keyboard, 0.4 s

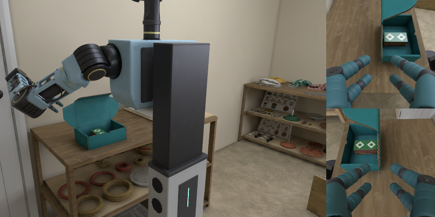R -238 354 1452, -51 72 -47, -67 1 74, 32, tips 19 -24 131, 19 24 131, -19 24 131, -19 -24 131. L -524 354 1189, 51 72 47, 67 0 -74, 32, tips 18 24 131, 19 -24 131, -19 -24 131, -19 24 131. Base. Camera 565, 1 28 96, 100 -2 0

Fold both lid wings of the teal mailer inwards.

R> a26 f32 s30 k1 q1 j3 x13 thumb 0 7 0 index 0 -6 0 middle 0 -4 1 ring 0 4 0 L> d31 f32 w26 i2 e1 l1 x8 thumb 0 -4 0 index 0 4 0 middle 0 5 0 ring 0 -5 0
